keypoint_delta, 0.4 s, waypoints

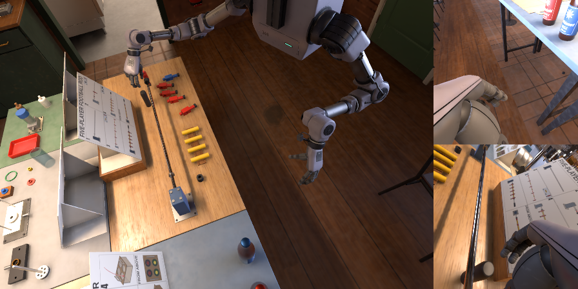R -517 856 1035, -12 99 7, -19 5 -98, 48, tips 15 15 125, 23 78 125, 5 79 125, -11 40 66, -27 38 59. L 233 958 504, -49 86 14, -30 -31 90, 96, tips 15 12 123, 26 -105 124, 5 -106 125, -16 -106 122, -40 -102 103. Base. Camera 1873, -9 82 56, 99 11 0

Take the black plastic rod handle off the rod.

R512520500459501480508496471t500500500i500500500m500499500r500500500l500501500 L500500500t500500500i500500500m500500500 B500500500
